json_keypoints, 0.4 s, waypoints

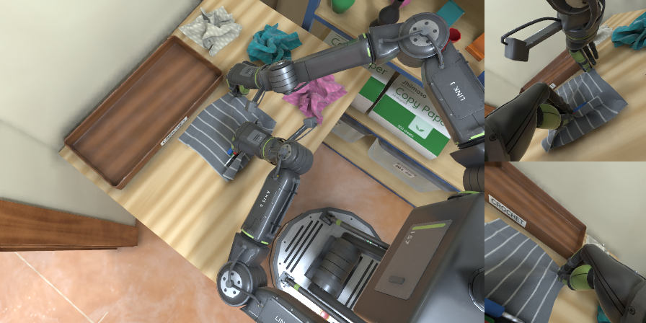R 641 -176 40, 7 6 -100, 100 0 7, 0, tips 15 42 125, 22 49 125, 5 48 126, -13 47 122, -28 49 109. L 526 -69 62, 17 0 -99, -98 5 -17, 0, tips 15 -39 125, 23 -49 125, 4 -49 126, -13 -47 122, -28 -49 109. Base. Camera 375 176 933, 14 -21 -97, -81 -59 1
{"right": {"points": [632.9, -183.2, 159.3, 631.3, -176.4, 39.1, 651.3, -176.4, 40.5], "thumb": [15.2, 41.7, 125.0], "index": [22.0, 49.0, 125.3], "middle": [4.7, 47.7, 125.9], "ring": [-12.5, 46.9, 122.0], "little": [-27.6, 48.7, 109.3]}, "left": {"points": [505.2, -68.8, 179.8, 516.0, -68.6, 59.8, 535.7, -69.6, 63.3], "thumb": [14.7, -39.5, 125.3], "index": [22.8, -49.3, 125.4], "middle": [4.3, -48.6, 125.8], "ring": [-12.8, -47.4, 121.7], "little": [-27.6, -48.9, 109.2]}, "base": [0.0, 0.0, 0.000]}

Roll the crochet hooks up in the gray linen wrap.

{"right": {"points": [633.0, -183.2, 159.3, 631.4, -176.4, 39.1, 651.3, -176.4, 40.5], "thumb": [16.2, 58.6, 118.7], "index": [20.2, 39.8, 121.5], "middle": [4.9, 42.3, 123.1], "little": [-27.1, 49.0, 109.2]}, "left": {"points": [508.8, -69.1, 184.7, 518.0, -68.6, 64.6, 537.7, -69.6, 67.8], "thumb": [16.4, -58.1, 118.7], "index": [20.2, -40.9, 121.8], "middle": [4.6, -43.4, 123.1], "ring": [-12.8, -48.1, 121.7], "little": [-27.8, -49.1, 109.2]}, "base": [0.0, -0.2, 0.000]}
